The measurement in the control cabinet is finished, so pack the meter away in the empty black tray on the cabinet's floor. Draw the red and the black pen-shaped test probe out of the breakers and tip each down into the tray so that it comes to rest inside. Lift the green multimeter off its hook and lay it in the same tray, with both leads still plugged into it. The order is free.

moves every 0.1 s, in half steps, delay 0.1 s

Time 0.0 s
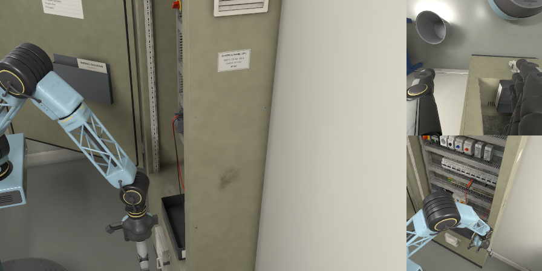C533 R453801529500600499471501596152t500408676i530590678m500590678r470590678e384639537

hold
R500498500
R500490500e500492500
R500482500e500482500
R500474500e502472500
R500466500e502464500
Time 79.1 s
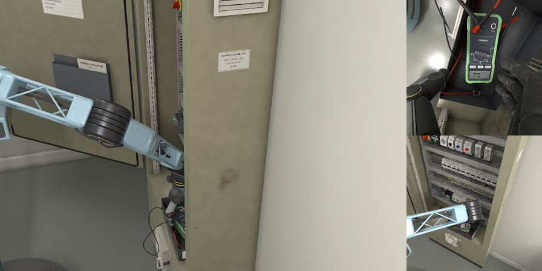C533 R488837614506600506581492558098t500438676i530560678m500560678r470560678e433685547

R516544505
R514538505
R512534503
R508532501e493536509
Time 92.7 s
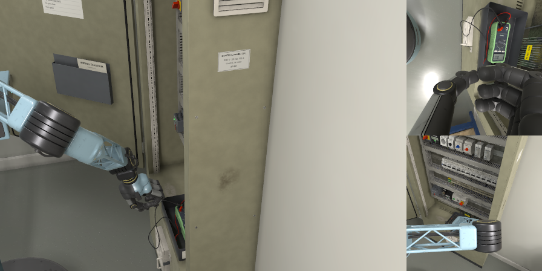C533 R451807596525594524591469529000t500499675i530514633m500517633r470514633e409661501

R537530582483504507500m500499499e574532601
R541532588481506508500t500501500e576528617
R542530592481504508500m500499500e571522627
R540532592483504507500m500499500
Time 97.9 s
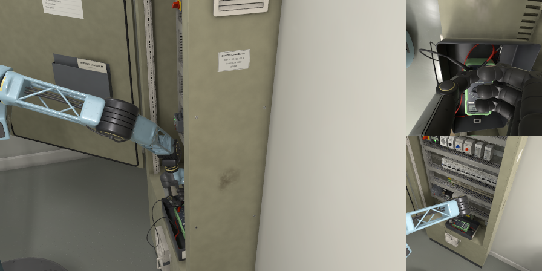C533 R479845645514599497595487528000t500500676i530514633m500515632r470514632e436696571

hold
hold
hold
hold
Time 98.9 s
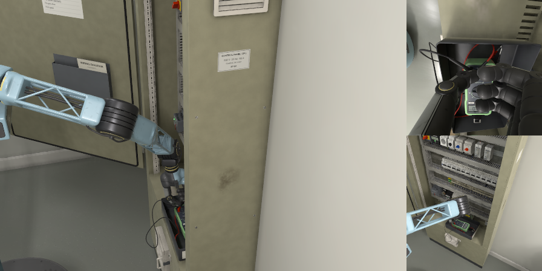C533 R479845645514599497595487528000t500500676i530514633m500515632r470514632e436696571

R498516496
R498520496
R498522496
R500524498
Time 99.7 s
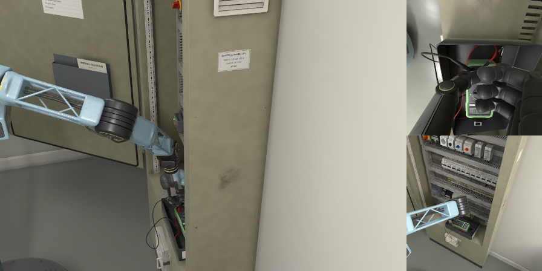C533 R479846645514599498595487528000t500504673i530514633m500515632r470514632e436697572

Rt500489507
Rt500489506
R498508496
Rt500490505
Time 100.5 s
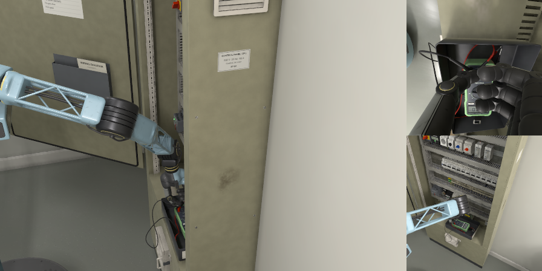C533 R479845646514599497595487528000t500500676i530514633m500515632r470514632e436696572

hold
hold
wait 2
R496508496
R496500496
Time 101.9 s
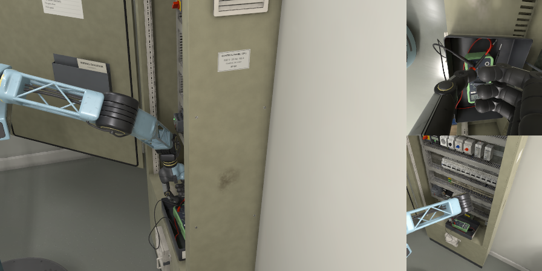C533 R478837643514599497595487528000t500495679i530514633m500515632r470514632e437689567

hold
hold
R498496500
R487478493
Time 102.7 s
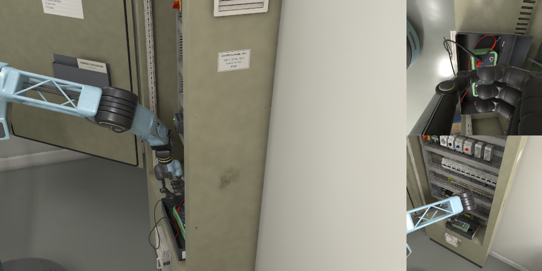C533 R472829640514599497595487528000t500500676i530514633m500515632r470514632e438681562

R424450451e491446445
R422454451e487454443
R424454451e485458444
R424458451
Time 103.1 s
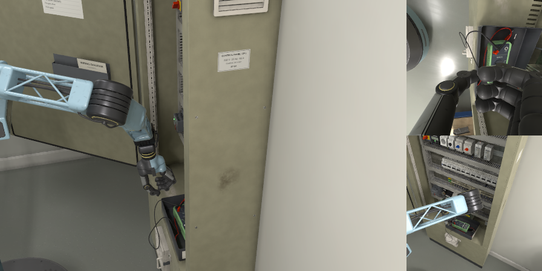C533 R456817630515599497595486528000t500500676i530514633m500515632r470514632e436669549

R428460454e486462451
R443466463498500502500e485472463
R462478475
R483488488
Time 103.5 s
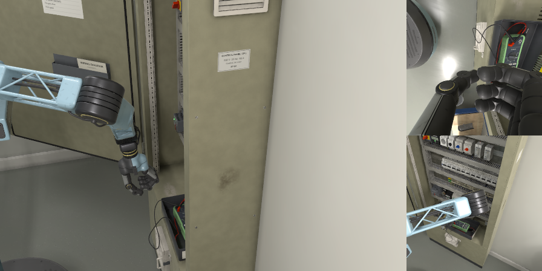C533 R441808620515599497595487528000t500500676i530514633m500515632r470514632e432661538

R494498497
hold
hold
Rm500500501r500500501
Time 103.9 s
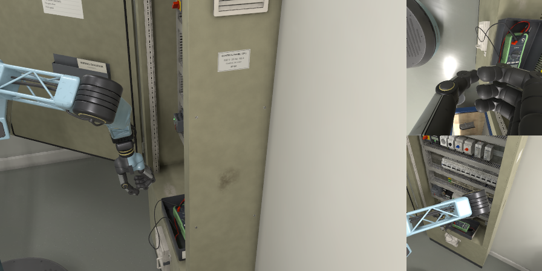C533 R438807619514599497595487528000t500500676i530514633m500515632r470514632e431659536

Rt500487505i500504514m500504514r500504514
Rt500457510i500524537m500524537r500525537
Rt500429505i500556544m500556544r500556544
Rt500426496i500566528m500566528r500566528
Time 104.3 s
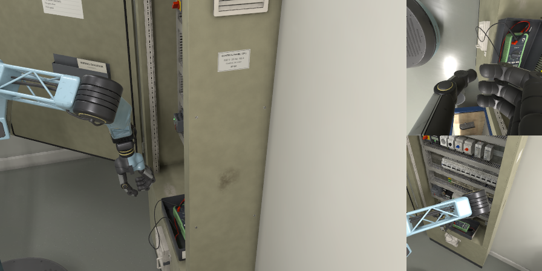C533 R438807619514599497595488528012t500486682i530521651m500521651r470521651e431659537

Rt500444490i500545508m500545508r500545508
Ri500519499
Ri500509498m500508498r500509498
hold
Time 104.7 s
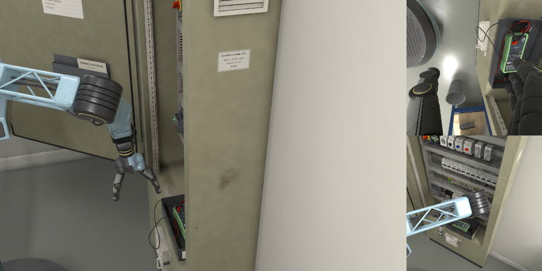C533 R438807619514599497595488528149t500412678i530584680m500585680r470584679e431659537

Ri500504499m500504499
hold
Rr500501500
hold
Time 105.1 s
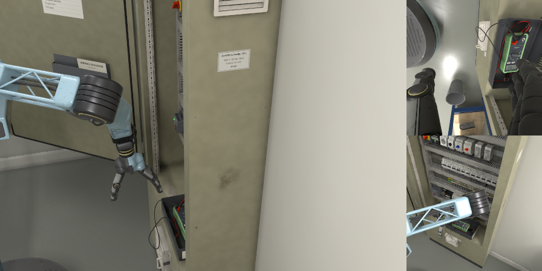C533 R438807619514599497595488528152t500408676i530590678m500590678r470590678e431659537

hold
hold
hold
hold
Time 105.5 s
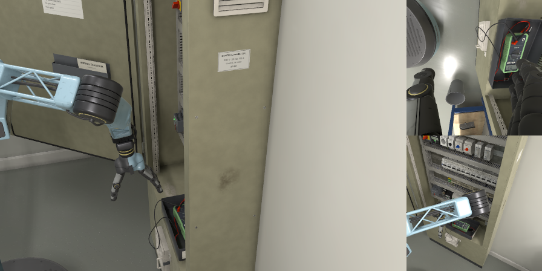C533 R438807619514599497595488528152t500407676i530590678m500591678r470591678e431659537

hold
hold
hold
hold
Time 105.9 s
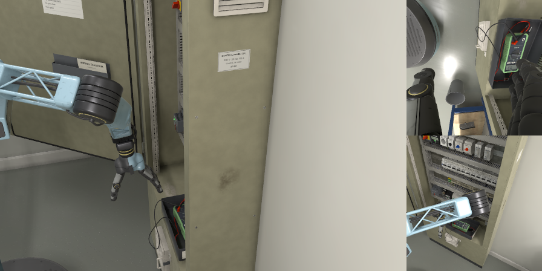C533 R438807619514599497595488528152t500407676i530590678m500591678r470591678e431659537

done
